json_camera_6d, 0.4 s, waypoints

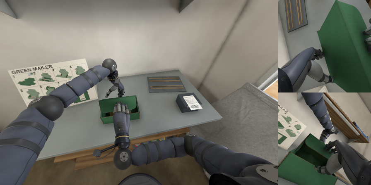R -110 110 548, -13 -22 97, -8 -97 -23, 69, tips 15 9 124, 20 91 124, 5 94 123, -12 85 122, -28 87 109. L -168 25 672, -50 74 44, -73 -9 -68, 80, tips 15 1 125, 21 -94 126, 4 -95 125, -12 -95 121, -28 -96 107. Base. Camera 1426, 0 -71 -70
{"right": {"position": [-0.110, 0.110, 0.548], "rotation": [-0.988, 0.107, -0.113, -0.079, -0.971, -0.227], "gripper": 0.069, "thumb": [0.015, 0.009, 0.124], "index": [0.020, 0.091, 0.124], "middle": [0.005, 0.094, 0.123], "ring": [-0.012, 0.085, 0.122], "little": [-0.028, 0.087, 0.109]}, "left": {"position": [-0.168, 0.025, 0.672], "rotation": [0.463, 0.665, -0.586, -0.729, -0.090, -0.678], "gripper": 0.080, "thumb": [0.015, 0.001, 0.125], "index": [0.021, -0.094, 0.126], "middle": [0.004, -0.095, 0.125], "ring": [-0.012, -0.095, 0.121], "little": [-0.028, -0.096, 0.107]}, "base": [0.000, 0.000, 0.000]}

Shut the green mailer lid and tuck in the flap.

{"right": {"position": [-0.109, 0.121, 0.562], "rotation": [-0.989, 0.109, -0.103, -0.092, -0.983, -0.157], "gripper": 0.058, "thumb": [0.015, 0.010, 0.125], "index": [0.022, 0.080, 0.126], "middle": [0.004, 0.084, 0.125], "ring": [-0.012, 0.084, 0.122], "little": [-0.027, 0.087, 0.109]}, "left": {"position": [-0.158, 0.028, 0.664], "rotation": [0.682, 0.564, -0.465, -0.529, -0.059, -0.847], "gripper": 0.080, "thumb": [0.015, 0.001, 0.125], "index": [0.023, -0.094, 0.126], "middle": [0.004, -0.095, 0.125], "ring": [-0.012, -0.095, 0.121], "little": [-0.027, -0.097, 0.106]}, "base": [0.000, 0.000, 0.000]}
